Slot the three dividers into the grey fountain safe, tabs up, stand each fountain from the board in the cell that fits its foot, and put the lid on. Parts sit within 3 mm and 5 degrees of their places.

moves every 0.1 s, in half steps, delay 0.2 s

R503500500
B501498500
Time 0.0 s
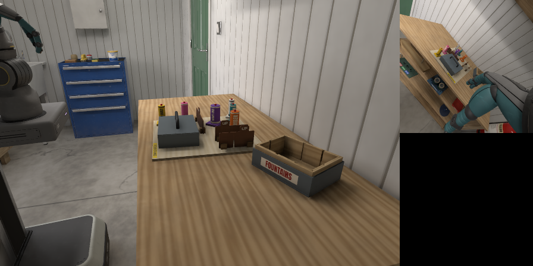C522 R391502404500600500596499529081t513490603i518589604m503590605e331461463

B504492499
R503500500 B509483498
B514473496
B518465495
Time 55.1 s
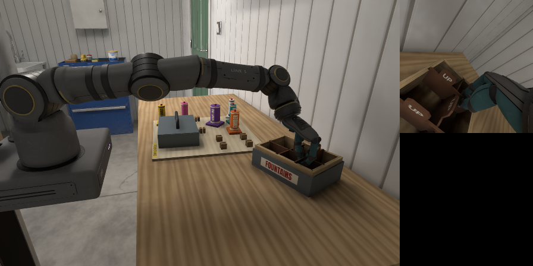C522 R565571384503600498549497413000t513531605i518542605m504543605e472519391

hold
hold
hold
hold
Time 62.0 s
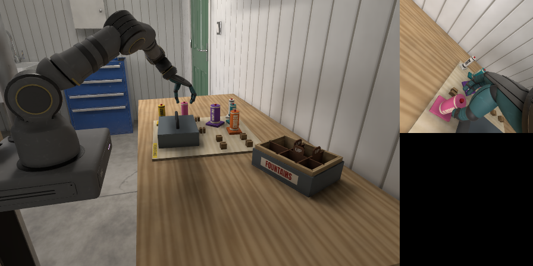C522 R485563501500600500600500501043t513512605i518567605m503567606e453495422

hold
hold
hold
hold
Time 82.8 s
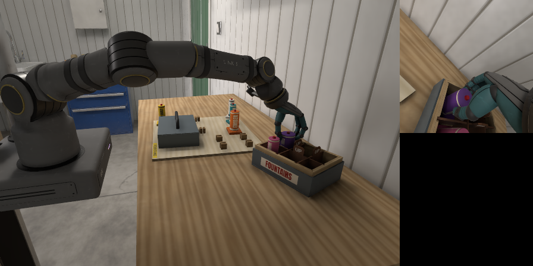C522 R564565412501600496599499514035t513514604i518562605m503561606e468507374

Rt500501500i500499500m500499500
Rt500499500i500501500m500501500
Rt500499500m500502500
Rt500498500i500502500m500502500
Rt500497500i500503500m500503500
Rt500496500i500505500m500506500
Rt500498500
hold
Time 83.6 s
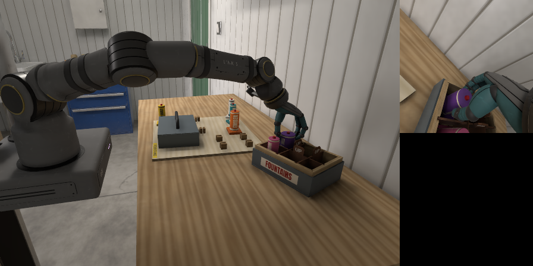C522 R564565412501600496599499514041t513511605i518565605m503564606e468507374

hold
R500498500
R500486500
R499470501
R496452507499496499500
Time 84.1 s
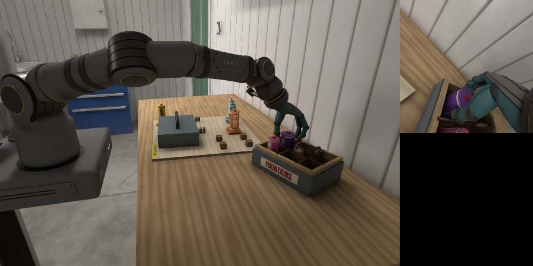C522 R564565412501600496599499514046t513510605i518569605m503569606e468507374

R489446520496488499500
R471456553490470499500e493482502
R450474588483452497500
R435486618479436493500
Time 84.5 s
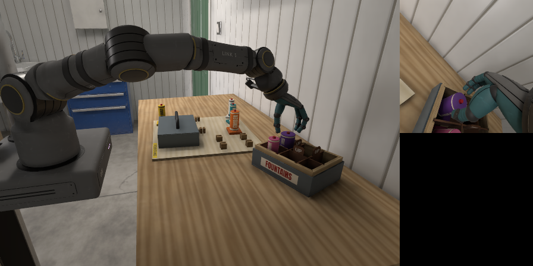C522 R563558413502600495599499517046t513510605i518569605m503569606e467504374

R426492631477428492500
R424494636479424488500e497486517
R423496637480424486500e502494521
R423496637481424485500e502498524
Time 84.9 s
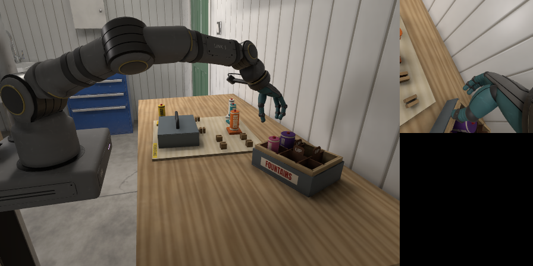C522 R554556431509599486587499549046t513510605i518569605m503569606e466501375

R421496636483424483500e505500530
R424496627484428482500e505502530
R431496617488434480500e506506528
R445498591493448485500
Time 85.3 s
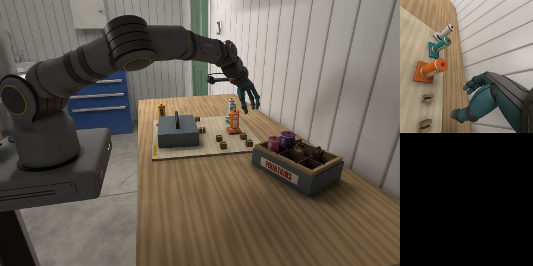C522 R542555453525595482560500580046t513510605i518569605m503569606e466500379

R459498569494460489500
R477498539497476494500
hold
hold
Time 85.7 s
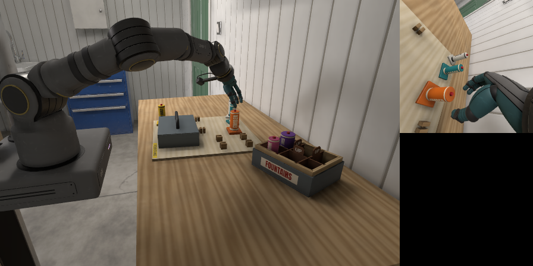C522 R534555468537592486534500594046t513510605i518569605m503569606e467501383

hold
hold
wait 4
R500516497
R500532497501498499500
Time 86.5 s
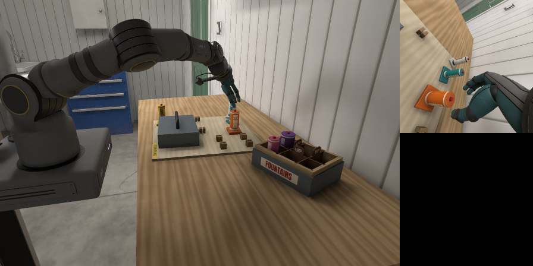C522 R533555469538591487531500595046t513510605i518569605m503569606e467501384

R500546497
R500548500
R500544500
R500540500
